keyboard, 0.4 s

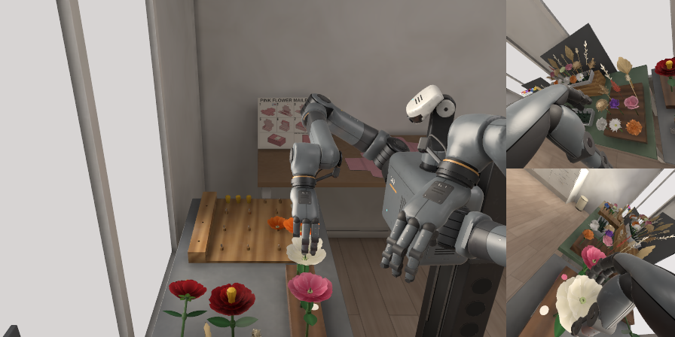R 141 639 927, -1 100 0, -7 0 -100, 75, tips 16 0 124, 28 91 124, 6 93 124, -13 41 64. L 273 438 599, 0 100 0, 80 1 60, 96, tips 17 13 122, 29 -106 123, 6 -107 125, -18 -107 121. Base. Camera 910, 0 42 91, 100 1 0

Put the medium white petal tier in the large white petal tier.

R> a2 f4 s3 x15
